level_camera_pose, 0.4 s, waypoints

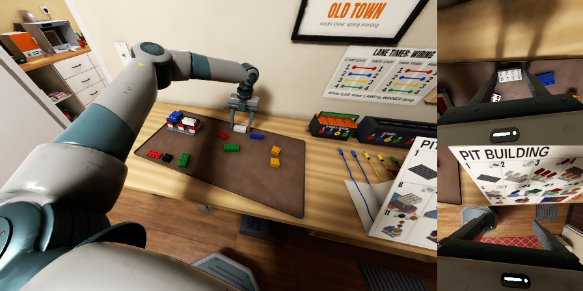R 542 246 80, 0 100 0, 92 0 -39, 128. L 111 472 595, 0 100 0, 96 0 -29, 75. Base. Head 23 46. Camera 499, 0 72 70, 100 0 0
R636561270500600500592500461128 L528618399500600500596500471075 B500500500 E500500

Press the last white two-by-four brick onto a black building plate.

L528618399500600500596500471035
